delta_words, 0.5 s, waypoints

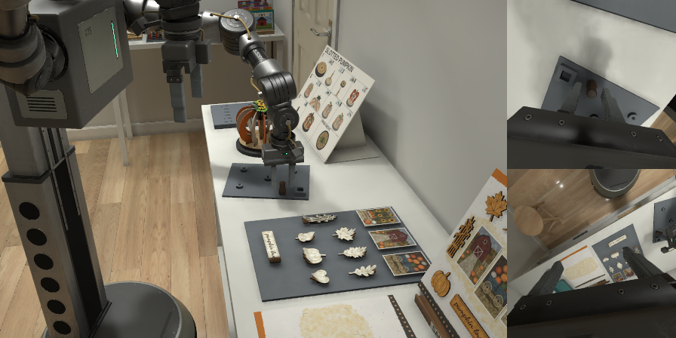R -126 341 877, 0 100 0, 15 0 99, 110. L 65 742 1262, 0 100 0, -99 0 -15, 38. Base. Camera 783, -1 48 88, 100 2 0

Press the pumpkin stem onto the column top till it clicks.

R right 0 L up 5 close 38 B500500500
